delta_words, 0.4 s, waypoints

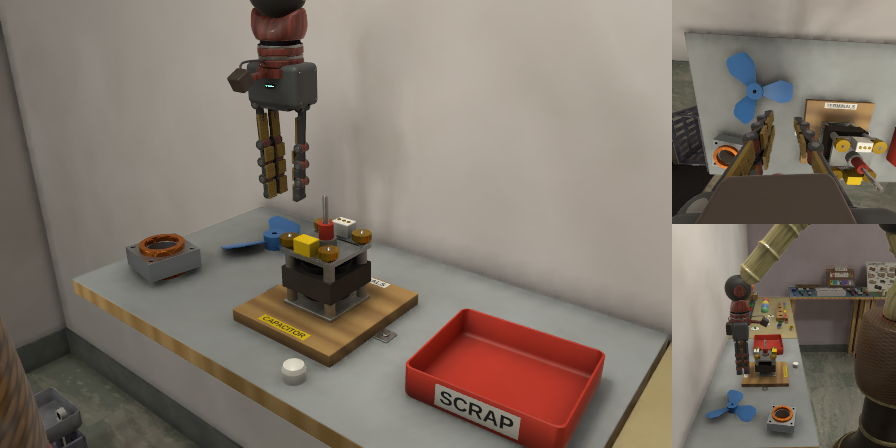R -78 287 853, 0 100 1, 82 0 -57, 32. Camera 422, -1 38 92, 100 1 0

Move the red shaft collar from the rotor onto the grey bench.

R right 53 up 75 near 130 tipnear 1 cw 5
